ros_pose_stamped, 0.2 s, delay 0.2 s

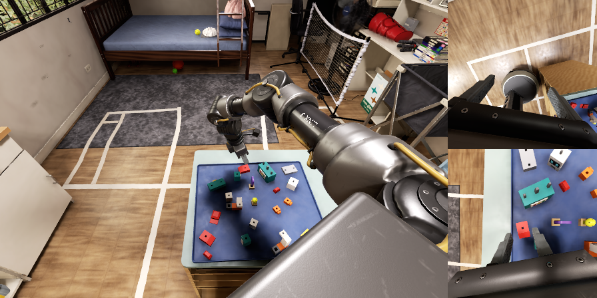R 573 -458 100, -12 -32 -94, -95 32 1, 41. L 400 319 299, 0 -1 -100, 48 -88 1, 110. Base. Camera 118 -45 779, 58 -39 -72, -56 -83 0
right_pose: {position: {x: 0.5728, y: -0.4585, z: 0.1001}, orientation: {x: 0.574, y: -0.800, z: 0.098, w: 0.144}}
right_gripper: {position: 0.0410}
left_pose: {position: {x: 0.3998, y: 0.3193, z: 0.2995}, orientation: {x: 0.969, y: 0.245, z: -0.001, w: 0.004}}
left_gripper: {position: 0.1100}
base: {forward: 0.0000, left: 0.0000, turn_left: 0.000}

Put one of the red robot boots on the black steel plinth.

right_pose: {position: {x: 0.5727, y: -0.4577, z: 0.0525}, orientation: {x: 0.575, y: -0.799, z: 0.100, w: 0.142}}
left_pose: {position: {x: 0.3994, y: 0.3195, z: 0.2992}, orientation: {x: 0.969, y: 0.245, z: -0.001, w: 0.003}}
